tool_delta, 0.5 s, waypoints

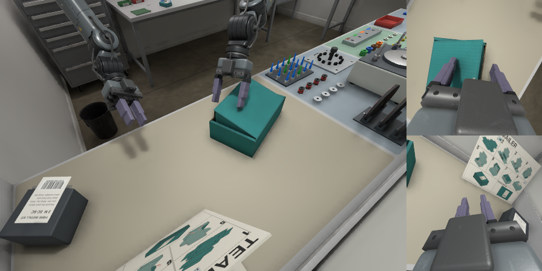R -204 353 379, 50 30 -81, -55 -62 -56, 30. L 56 379 478, -21 79 -57, -80 19 57, 81. Camera 496, -4 75 66, 100 5 0

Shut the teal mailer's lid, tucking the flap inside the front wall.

R438555468483482469500 L486510520499500500499
